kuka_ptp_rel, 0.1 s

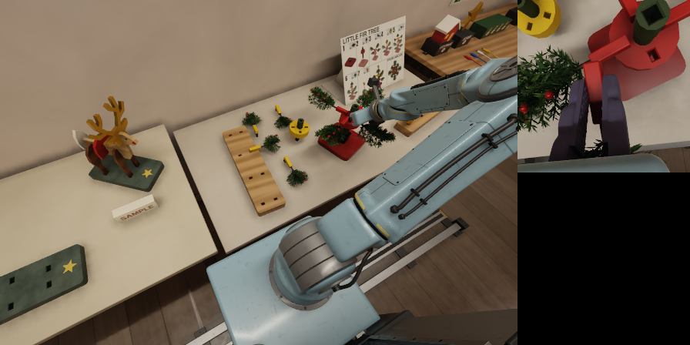R joints 92 49 41 108 -149 -18 -87, 403 -445 220, 64 0 -77, 0 -100 0, 13. Torso joints 534. Base. Camera 3 152 809, 49 -25 -83, -46 -89 0

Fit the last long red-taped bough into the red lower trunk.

PTP_REL {A1 -2.17, A2 1.62, A3 -3.75, A4 -5.44, A5 2.29, A6 -7.46, A7 -1.76}
GRIP(0.2)
